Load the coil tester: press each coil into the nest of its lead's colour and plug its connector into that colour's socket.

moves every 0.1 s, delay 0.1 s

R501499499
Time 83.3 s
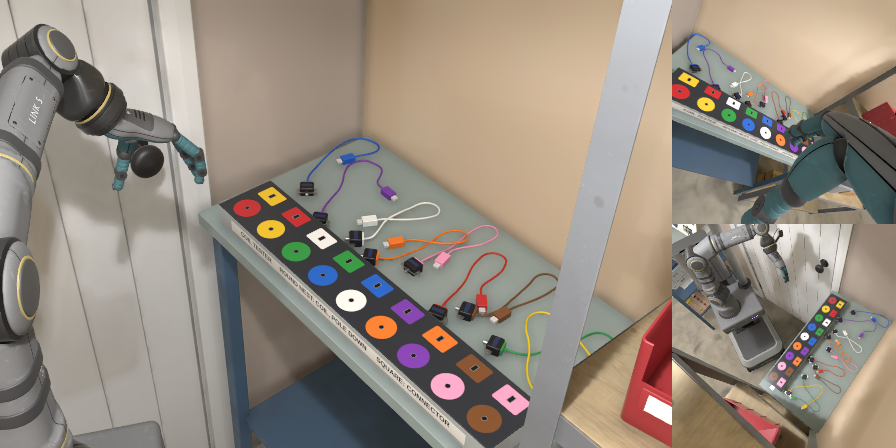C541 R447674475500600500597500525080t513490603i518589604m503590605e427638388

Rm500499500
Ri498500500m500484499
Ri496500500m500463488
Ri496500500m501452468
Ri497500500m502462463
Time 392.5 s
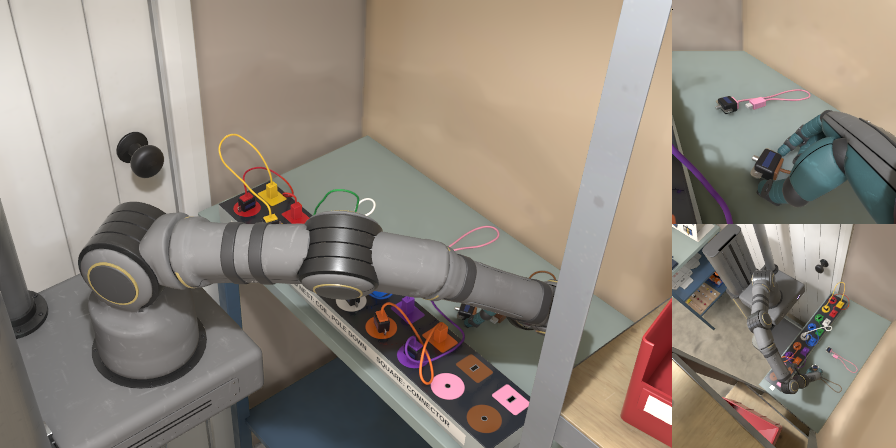C541 R556743485447582519534500594020t513516604i513562606m505537562e505671437

hold
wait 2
Rt500505500i500494500
hold
Ri500494500
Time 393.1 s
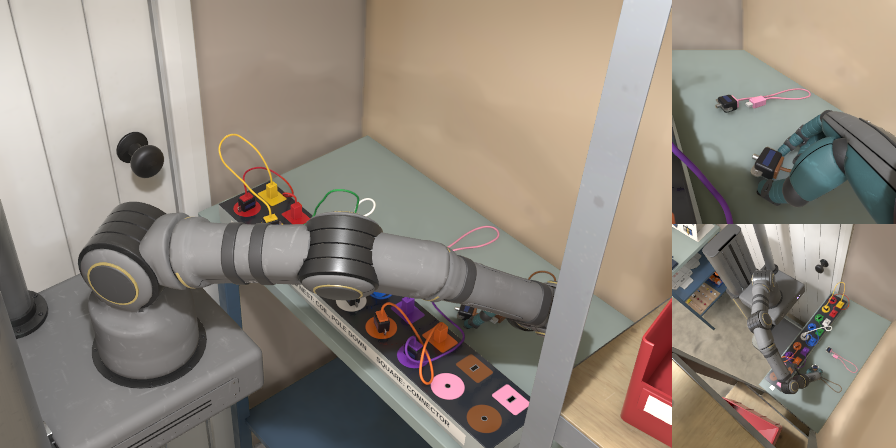C541 R556743485447582519534500594020t513517605i513562606m505537562e505672437

Rt500504500i500494500
Rt500504500i500494500
Rt500501500i500497499
Rt500505499i501494498m500500499
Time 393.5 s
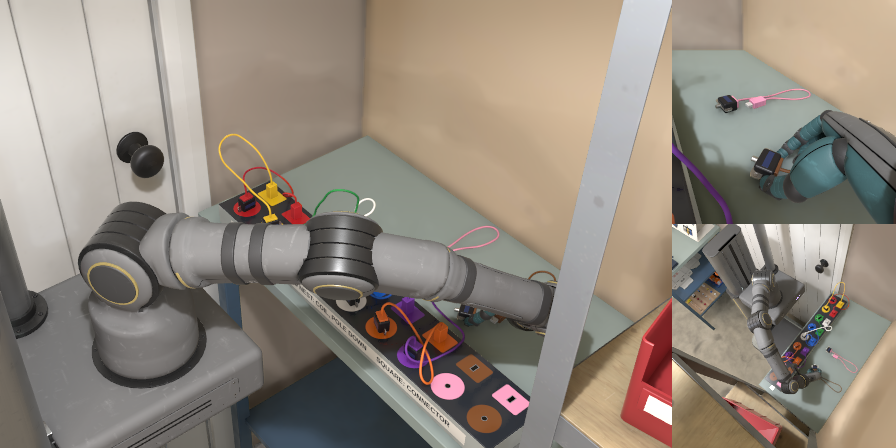C541 R556743485447582519534500594012t513521605i513556606m505537562e505672437

Rt500509498i501490497m500500497
Rt500508498i501493498
Rt500504499i500496499m500500497
Rm500500497
hold
Rm500500498
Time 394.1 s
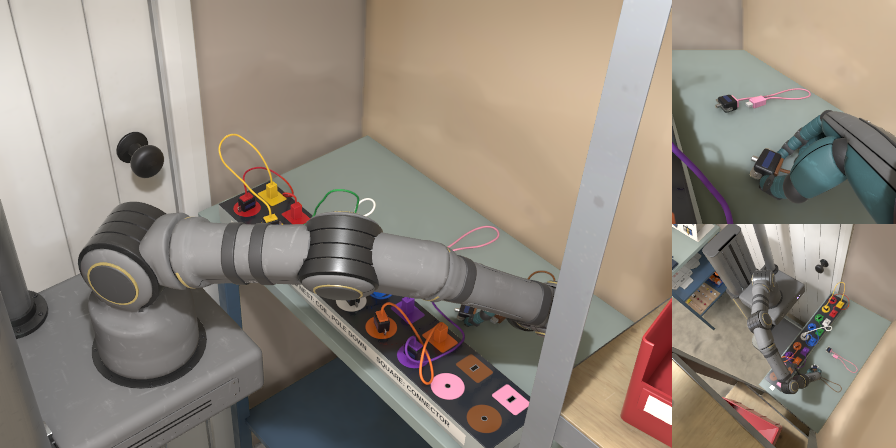C541 R556743485447582519534500594012t513521605i513555605m505537558e505672437

hold
hold
R500488500
R502475499500500499500
R504461497498500495500
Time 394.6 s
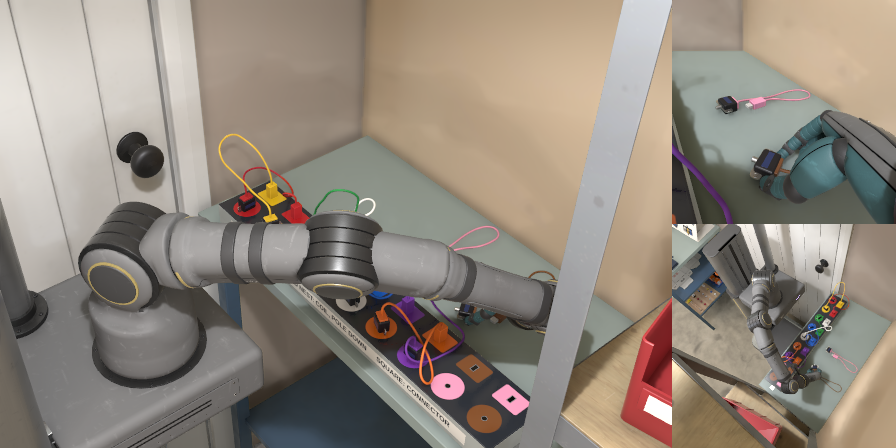C541 R556741485447582519534500594012t513521605i513555605m505537557e505671437

R507454495495501489500e487463493
R509455492493501484500e482458493
R511460490492502481500
R512466487491502480500
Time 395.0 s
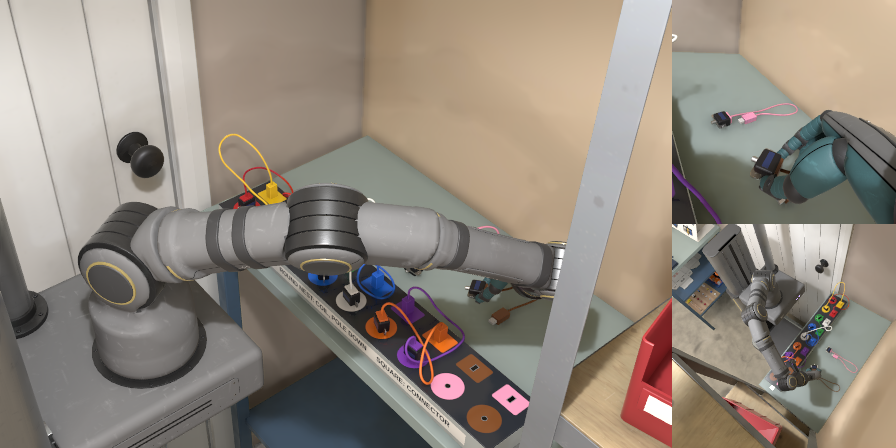C541 R558728483458589515535501594012t513521605i513555605m505537557e501660435

R513470485491502479500
R514475481490501479500
R514479478490501479500
R514483475490502479500
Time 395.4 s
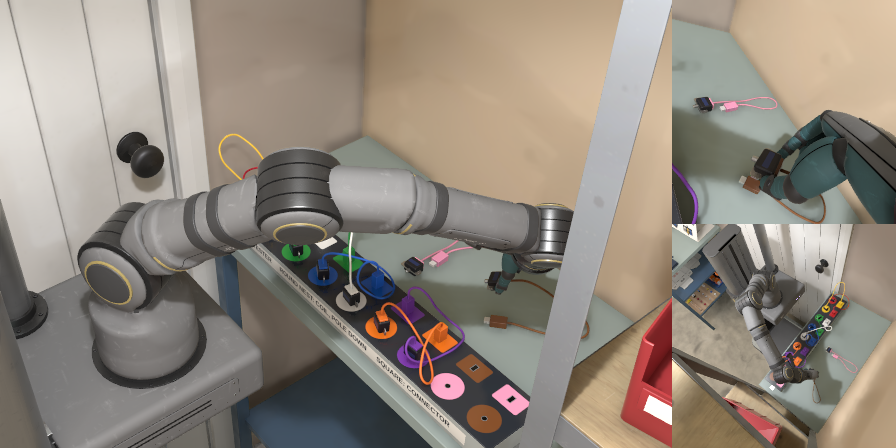C541 R564718477481598506537502593012t513521605i513555605m505537557e494648434

R513486472491502479500
R511490470491502479500
R509493469490501479500
R506495468490502479500
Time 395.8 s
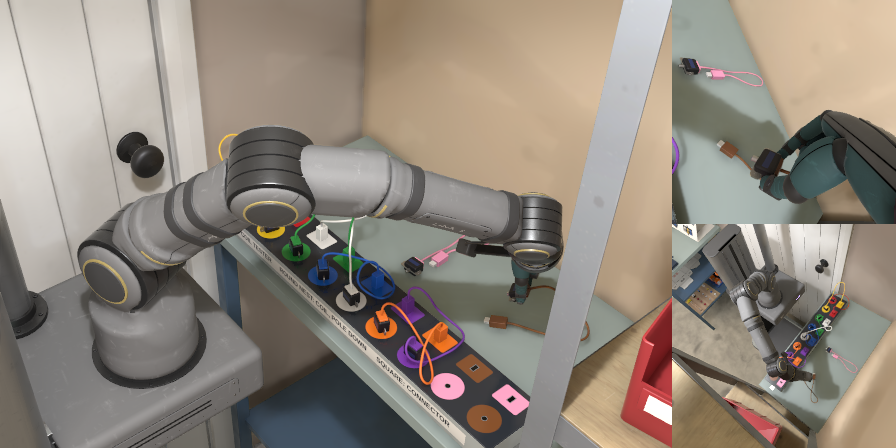C541 R569714467505600495540502592012t513521605i513555605m505537557e487641432

R503497467490502478500
R498498466491502478500
R493499466491501479500
R488501467491502479500
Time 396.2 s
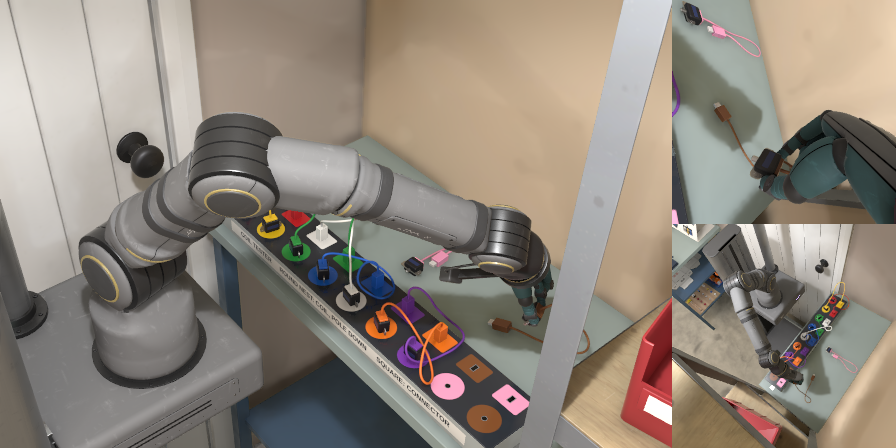C541 R570713456529594484542502591012t513521605i513555605m505537557e479635429

R484503468490502479500
R480504470490502479500
R477505472490502479500
R475506473490502479500
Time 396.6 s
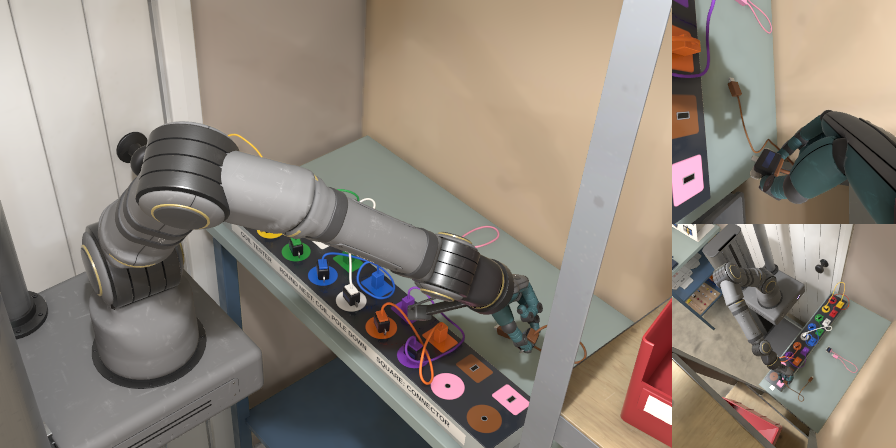C541 R565714445550582474544501590012t513521605i513555605m505537557e468632421

R474508473490502479500
R472513473491502480500
R471520474492501482500
R477525481495501487500
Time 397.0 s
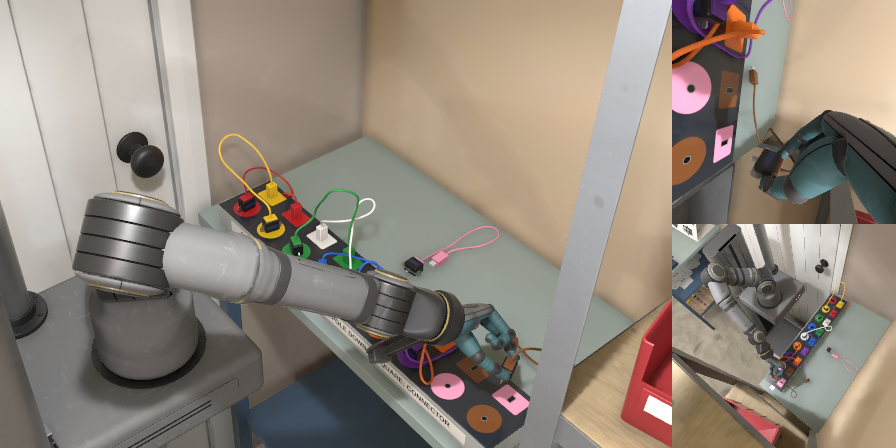C541 R557717436567565465546500589012t513521605i513555605m505537557e456640405

R485528489497501492500
R493522495
hold
Rt499505499
